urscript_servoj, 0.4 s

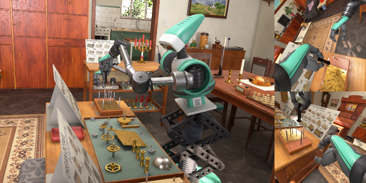R joints 47 43 -3 79 97 -83 -34, 590 -294 92, -6 53 -85, 72 61 33, 36, tips 15 21 124, 24 72 125, 6 72 125, -10 40 66, -22 40 60. L joints 95 4 -56 87 52 -92 33, 558 -121 221, -1 1 -100, -82 57 1, 9, tips 15 -34 124, 24 -59 126, 6 -58 125, -10 -43 56, -22 -42 51. Torso joints 131. Base. Camera 594 1579 595, -14 -95 -27, -99 12 8
servoj([0.8178, 0.7497, -0.0516, 1.3803, 1.6903, -1.4510, -0.5964]) # right
rq_move(160) # right
set_thumb([0.015, 0.021, 0.124]) # right
set_index([0.024, 0.072, 0.125]) # right
set_middle([0.006, 0.072, 0.125]) # right
set_ring([-0.010, 0.040, 0.066]) # right
set_little([-0.022, 0.040, 0.060]) # right
servoj([1.6633, 0.0681, -0.9836, 1.5107, 0.9125, -1.6026, 0.5779]) # left
rq_move(231) # left
set_thumb([0.015, -0.034, 0.124]) # left
set_index([0.024, -0.059, 0.126]) # left
set_middle([0.006, -0.058, 0.125]) # left
set_ring([-0.010, -0.043, 0.056]) # left
set_little([-0.022, -0.042, 0.051]) # left
set_torso([0.131])
set_base([0.000, 0.000, 0.0000])

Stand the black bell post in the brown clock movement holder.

servoj([0.8153, 0.7487, -0.0518, 1.3797, 1.6899, -1.4498, -0.5981]) # right
rq_move(158) # right
set_index([0.023, 0.072, 0.125]) # right
set_middle([0.006, 0.073, 0.125]) # right
set_ring([-0.010, 0.040, 0.067]) # right
servoj([1.6786, -0.0199, -1.0583, 1.4056, 0.8863, -1.5187, 0.6116]) # left
rq_move(255) # left
set_thumb([0.016, -0.043, 0.122]) # left
set_index([0.023, -0.055, 0.124]) # left
set_middle([0.006, -0.055, 0.124]) # left
set_ring([-0.011, -0.043, 0.056]) # left
set_base([0.000, 0.000, 0.0001])
